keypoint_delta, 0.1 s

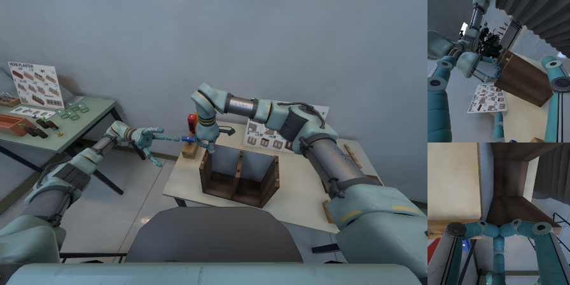R -22 480 386, 0 100 0, -67 0 -74, 2, tips 0 -8 131, 9 5 131, -9 5 131. L -194 448 375, 94 0 -33, -29 50 -81, 142, tips 0 82 146, 71 -41 146, -71 -41 147. Base. Head 0 49. Camera 729, 0 76 66, 100 0 0

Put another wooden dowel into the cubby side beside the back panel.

R500501500504500503498501496t500498499i501501499m498501499 L500500500t500500500i500500500m500500500 B500500500
